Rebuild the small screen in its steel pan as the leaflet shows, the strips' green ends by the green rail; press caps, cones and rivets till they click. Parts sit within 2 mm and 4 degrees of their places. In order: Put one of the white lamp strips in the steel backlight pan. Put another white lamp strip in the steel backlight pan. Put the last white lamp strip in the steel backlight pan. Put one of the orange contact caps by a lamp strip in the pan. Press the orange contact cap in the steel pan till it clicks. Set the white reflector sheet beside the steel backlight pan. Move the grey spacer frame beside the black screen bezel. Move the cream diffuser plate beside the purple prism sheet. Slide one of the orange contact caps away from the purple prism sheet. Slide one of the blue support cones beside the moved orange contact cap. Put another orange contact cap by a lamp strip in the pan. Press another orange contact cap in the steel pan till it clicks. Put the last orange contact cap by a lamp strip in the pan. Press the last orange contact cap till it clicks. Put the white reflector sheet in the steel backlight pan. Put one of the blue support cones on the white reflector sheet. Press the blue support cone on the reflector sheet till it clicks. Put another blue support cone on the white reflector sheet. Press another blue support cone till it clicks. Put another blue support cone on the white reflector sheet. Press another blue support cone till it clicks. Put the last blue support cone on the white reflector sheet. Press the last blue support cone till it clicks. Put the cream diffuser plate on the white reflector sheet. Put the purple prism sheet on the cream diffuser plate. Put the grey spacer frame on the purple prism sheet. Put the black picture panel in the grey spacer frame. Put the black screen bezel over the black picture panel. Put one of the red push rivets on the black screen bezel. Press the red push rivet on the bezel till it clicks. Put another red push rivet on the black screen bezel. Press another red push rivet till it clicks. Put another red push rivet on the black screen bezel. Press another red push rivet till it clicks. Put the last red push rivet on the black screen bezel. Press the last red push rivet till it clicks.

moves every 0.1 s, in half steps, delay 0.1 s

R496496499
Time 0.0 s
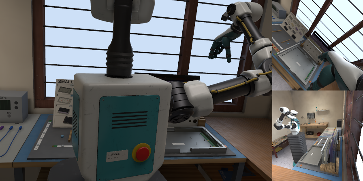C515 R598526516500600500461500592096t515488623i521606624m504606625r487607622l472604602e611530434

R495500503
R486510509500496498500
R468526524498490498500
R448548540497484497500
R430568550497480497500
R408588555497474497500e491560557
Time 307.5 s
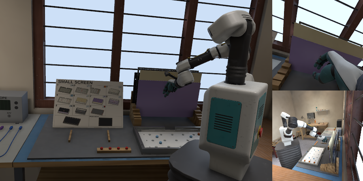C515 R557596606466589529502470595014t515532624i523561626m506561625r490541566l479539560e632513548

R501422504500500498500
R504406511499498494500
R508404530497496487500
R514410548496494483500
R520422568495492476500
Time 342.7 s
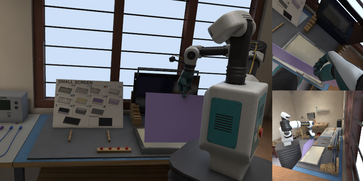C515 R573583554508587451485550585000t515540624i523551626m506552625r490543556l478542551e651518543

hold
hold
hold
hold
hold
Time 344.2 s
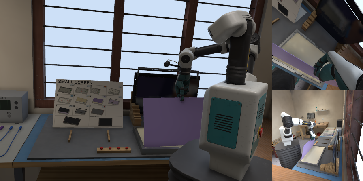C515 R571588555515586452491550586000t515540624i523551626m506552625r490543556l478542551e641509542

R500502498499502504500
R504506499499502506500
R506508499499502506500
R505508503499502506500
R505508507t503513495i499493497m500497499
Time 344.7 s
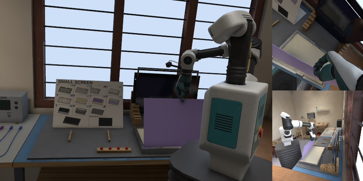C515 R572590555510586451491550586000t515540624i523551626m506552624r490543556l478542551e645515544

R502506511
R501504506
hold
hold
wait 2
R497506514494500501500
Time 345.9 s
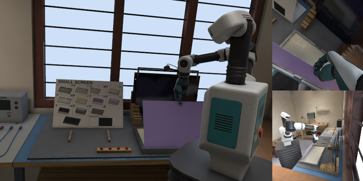C515 R571598566511580442490559580000t515540624i524551626m507553625r490543556l478542551e641521550

R487578569478498499500
R488584563478498499500
R490590555482498500500i498491496m499496498
R492592545485498501500
R494592536
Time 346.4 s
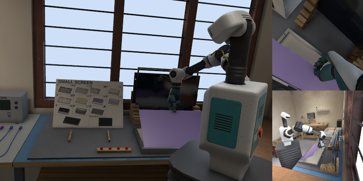C515 R568618583513567427490574566000t515541623i524552626m507553625r490543556l478542551e621528559

R496590528
R496578518506500501500
R498566510510500502500
R499546504512500503500
R500532500510502502500
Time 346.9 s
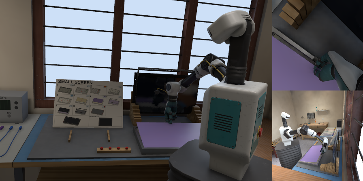C515 R567639590514566426489575565000t516541623i525553626m506553625r490543556l478542551e608540563

R500514498
R500504498504500501500
hold
hold
R505496495514500503500t501506498i498494498m500497499
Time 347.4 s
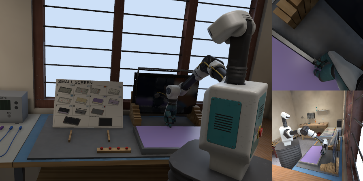C515 R567644590513569429488573568000t516540623i525554626m506553625r490543556l478542551e607541563

R508494493523500505500t500501500i500501500m500501500
R508492492525500506500t500498500i500503500m500503500
R504494491522500503500t500496500i500504500m500504500
R502494492518500502500t499489500i500511499m500511499r500499502l500499501
R501494494516500502500t499486500i500513499m500511499r500497503l501498505
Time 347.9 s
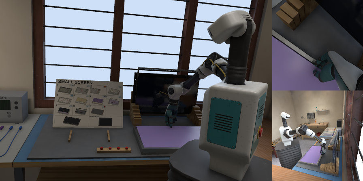C515 R568643590511579439487562577003t516538623i525556626m506556626r490543556l478542551e613537562

R501494494516500503500t499487501i500513500m500507500r500499505l500499504
R501496494516500503500t500497501i498509501r500499503l501498504
R501496496516500503500t500502500i498500500r500501505l500499504
R500498498516500502500t500504500i499496500r500499505l501499504
R500502500516500502500m500498500
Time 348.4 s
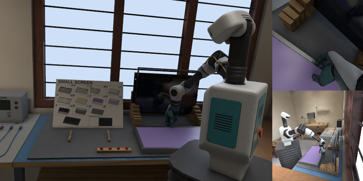C515 R568644590509586449485552584029t515525624i524570625m506567626r490541561l479539556e617534562

R498502502514500501500r500500502
R500502502514500503500i500499500r500500501
R500498502514500503500
R500498498510500502500
R500496498
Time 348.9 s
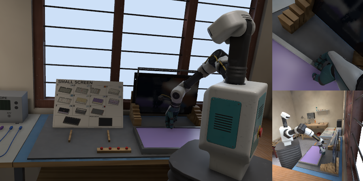C515 R568645592507592461484539591022t515528624i524566625m506565626r490540566l479539559e617533561

hold
hold
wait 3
R503496497
hold
hold
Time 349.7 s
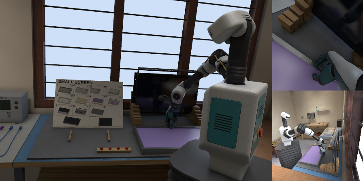C515 R568645592507593463484537591022t515528624i524566625m506565626r490540566l479539559e617533561

hold
R500488498
R502476500
R502460502
R502450502
R500442500
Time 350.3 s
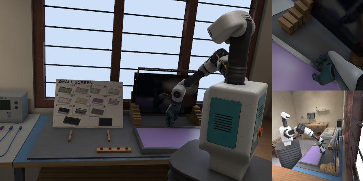C515 R568641592506593463484537591022t515528624i524566625m506565626r490540566l479539559e620531560

R500436498
R498418498
R499396496
R501382496
R501378496
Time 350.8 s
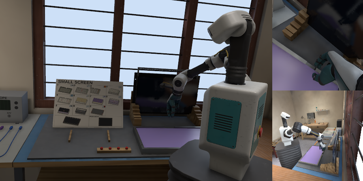C515 R568623593506593463484537592022t515528624i524566625m506565626r490540566l479539559e629526557

R501378496
R500380498
R500378502
R498380508502500500500
R496388526510500500500t500505499i500498500m500497499
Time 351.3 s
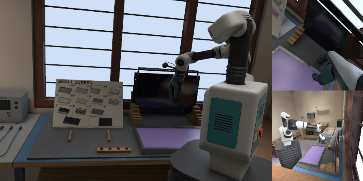C515 R568593593506593463484537591022t515528624i524566625m506565626r490540566l479539559e636517550

R497402549516500502500t501500500i500501500m500499500
R495420577524500503500t500504499i500498499m500497499
R493440595530500505500t500498500i500501500m500501500
R494452603534500505500t500503500i500498500m500498500
R494458603534500505500t500501501i500498501m500500501
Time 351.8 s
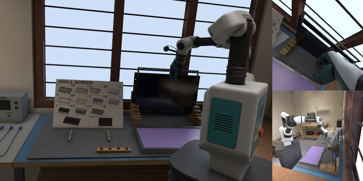C515 R567571608504598478484522596018t515531624i524564625m506563625r490540566l479539559e631509546

R494458603536500506500t500502500i500499500m500498500
R494458603536500506500t500501500i500498500
R494460601533500507500
R493464597533500507500t500499500i500501500
R495480579528500504500t500504499i500499499m500498499
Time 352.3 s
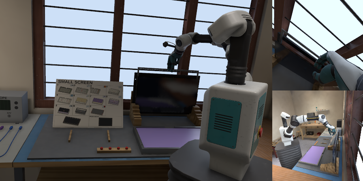C515 R565561636499600506483494598015t515532624i524562625m506561625r490540566l479539559e622510548

R496494554520500502500t500499500i500501500m500501500
R500500527512500503500t500504499i500497499m500498499
R501498506t500508498i499495499m500496499r500500497l500501498
Rt501512497i499493499m500494498l501500497
Rt501509497i499495499r500500497l501500497
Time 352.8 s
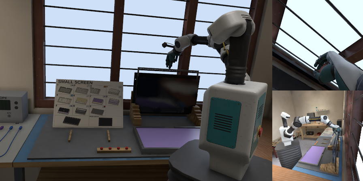C515 R564559649497598520483480596011t515534623i524561625m506560624r490540566l479539559e618513551

Rt499492503i501504502m500505502r500500502l500500502
Rt499489503r500500502l500500502
Rt499490503m500505502
Ri500501500r500500502l500500501
hold
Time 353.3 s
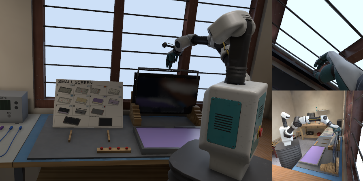C515 R564559649497598520483479596013t515533624i524561626m506561625r490540565l479539558e618513551

R499500496l500500501
R497508495
R497516493
R499518494
R501514494
hold
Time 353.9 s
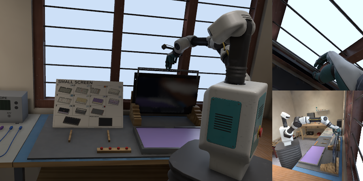C515 R563562649497598520483479596014t515532625i523561625m506561625r490540566l479539560e618514552

hold
hold
Rt500506500i500495500m500495500
hold
Rt500506500i500494500m500495500
Rt500505500i500494500m500495500
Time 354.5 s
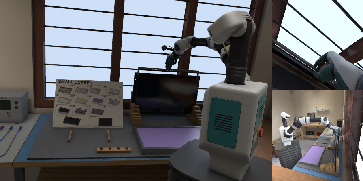C515 R563564649497598520483479596007t515536625i524558626m506558626r490540566l479539560e618514552

Rt500505500i500494500m500495500
Rt500502499i500498499m500499499
Rt501508497i499496498m500498498r500500499l500500499
Rt501514495i498495497m499496497r500500497l500500497
Rt502516494i498493497m499494497l501500497
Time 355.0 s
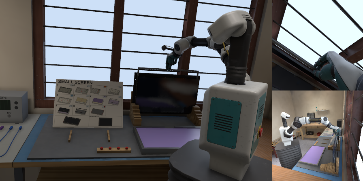C515 R563563649497598520483479596001t515538625i524554626m506555625r490540566l479539559e618514552

Rr500500497
Ri498491497m500493497r500500497l501501497
hold
Rr500500497l500500498
Rr499500497l500500498
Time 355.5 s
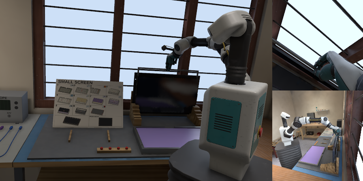C515 R563564649497598520483479596000t515540624i524554626m506555625r491540562l479539555e618514552

hold
R501492496r500501497l500501498
R504480491502500500500
R505462485
R508442483504500501500r499501499l500501499
R509426488506500501500
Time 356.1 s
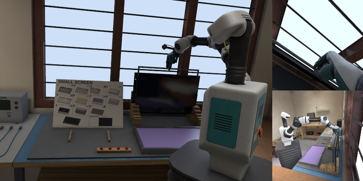C515 R564562649497598521483479596000t515540624i523554626m507554625r490541557l479540552e619513551

R512410492510500502500
R511398494510500500500i499492497r500502499l500501500
R512392492510500500500
R512388492510500502500
R514388493510500502500
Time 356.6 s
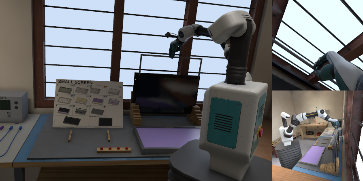C515 R566539647496596528483472594000t515540624i524554626m507554625r490543556l478542551e620507546

R514388491510500502500
R516396483508500500500
R519406471
R528438441496500499500
R534472409486500499500
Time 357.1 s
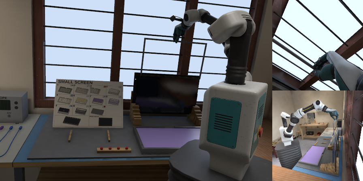C515 R570513645495594534484466592000t515540624i525554626m507554625r490543556l478542551e618502542

R534508395478500497500
R527530395474500496500
R511556406473500494500
R500574416473500494500
R493586423473500494500
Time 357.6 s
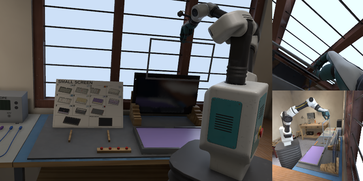C515 R577516621497598518483481597000t515540624i524553626m507554625r490543556l478542551e634497532

R492586425474500496500
R492584425474502496500
R494582425474500496500
R494582425473500494500
R494584425473500494500
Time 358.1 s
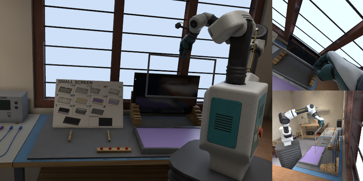C515 R576538602500600496483504599000t515540624i524553626m507554625r490543556l478542551e643501532

R492584425473500494500
R492584426474500496500
R494582427474500496500
R494584427474500496500
R493580429474500496500
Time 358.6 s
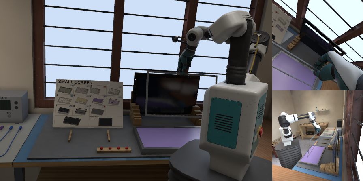C515 R574560583504596474484526595000t515540624i524553626m507554625r490543556l478542551e648508537

R492576433477500495500
R495566439480500496500
R495554448482500496500
R497540460486500499500
R496532470490500500500
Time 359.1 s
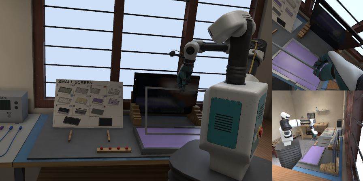C515 R574578566508590457485544589000t515539624i524553626m507554625r490543556l478542551e650516543

R498518481494500499500
R498508489
R498502491498500500500
R497502493498500500500
R499500494
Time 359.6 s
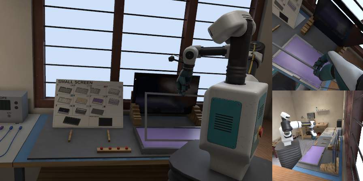C515 R573584562508587452486549586000t515539624i524553626m507554625r490543556l478542551e650519545

R499500494498500500500
hold
hold
hold
hold
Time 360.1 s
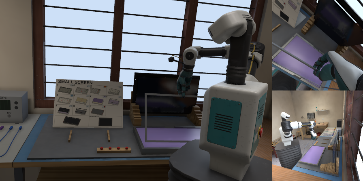C515 R573585561508587451486550585000t515539624i524553626m507554625r490543556l478542551e650519545

hold
hold
hold
hold
R498498498
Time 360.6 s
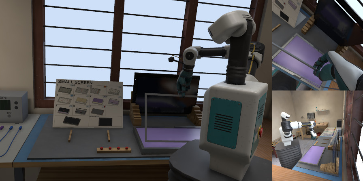C515 R573585561508587451486550585000t515539624i524553626m507554625r490543556l478542551e650519545

R496498499
hold
hold
hold
R500500500500504502500
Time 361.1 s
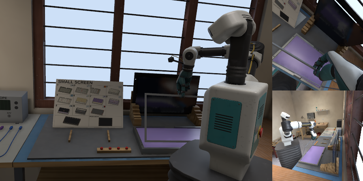C515 R573585561508587451486550585000t515539624i524553626m507554625r490543556l478542551e649519545

R502506502500508502500
R501512504500508502500t503515495i497492497
R501516504500506500500
R502514500
R504512499
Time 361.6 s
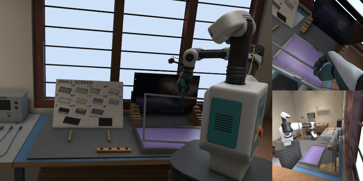C515 R573587562505587450489550586000t515539625i524553625m507554625r490543556l478542551e651523547

R507506497
R507504497t502516494m499496498
R500504498501498496500
R493506496501496494500
R486506497
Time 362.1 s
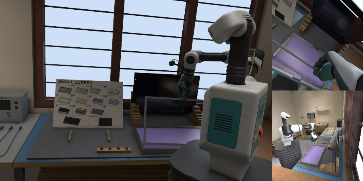C515 R575590563506586450490550586000t515539625i523553626m506553625r490543556l478542551e652527548

R485508501501498496500
R489508506
R492506508
R495502505
hold
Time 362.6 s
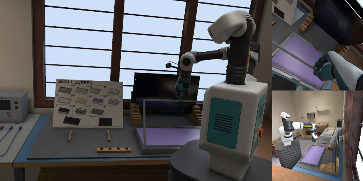C515 R572593564509586451490550586000t515539625i523553626m506554625r490543556l478542551e646520547

hold
hold
hold
R497508512494500499500
R494520525488500499500
R491534541480500498500
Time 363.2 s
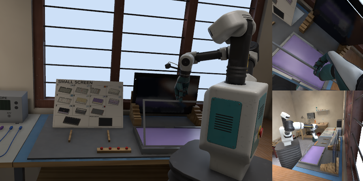C515 R572594565509585448490552585000t515539625i523553626m506554625r490543556l478542551e645519548

R489542549476498499500
R489556559476498499500
R489568561476498499500
R489578559478498499500
R490582553480498500500
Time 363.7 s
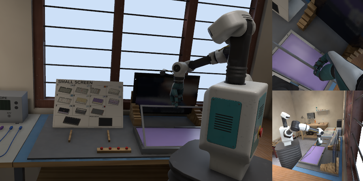C515 R569608579512572432490569571000t515540624i523553626m506554625r490543556l478542551e631522554

R492586545486498499500
R494588538490498500500
R495588530
R497582522
R499570514t502514495i498490496m500493497
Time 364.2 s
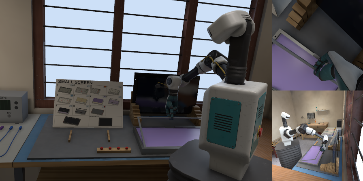C515 R567630590514564424490577563000t515540624i523554626m506555626r490543556l478542551e612534562

R498558508
R499544504504500501500
R500530502
R500512500
Rt501513496i498488495
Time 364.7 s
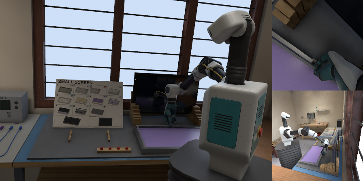C515 R567643592514565425489576564001t515540624i524556626m506556626r490543556l478542551e605543564

hold
hold
R503496495512500503500t501507498i498494498m500496498
R506496491521500505500t500500499i499500500m500499500
R507494489525500506500t500498500i499502500m500502500
R505494489526500504500t500496500i500504500m500504500
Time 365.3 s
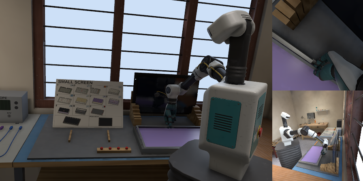C515 R567643592513570429488572569002t515539624i524556626m507556627r490543556l478542551e608541563

R502494490524500503500t500491500i501512500m500510499r500499502l500499501
R502494492524500503500t500489499i500512499m500511499r500500504l501498505
R501496494523500505500t500493500i500512499m500510499r500499504l500499503
R502498492523500505500t500498500i500510500m499506499r500497504l501498505
R501500494524500503500i500499500m499500500r500497504l500499504
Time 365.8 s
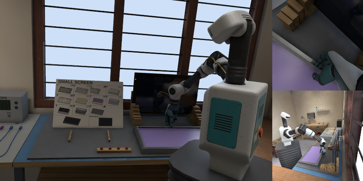C515 R568643591510583446486555582025t515528624i523568625m506567625r490543560l478540554e615535562

R499500496524500503500i500496500m500497500r500499504l501499504
R498500498524500503500r500501503
R501500496524500503500i500498500r500500502
Rm500499500r500500502l500500501
R500498498506500501500
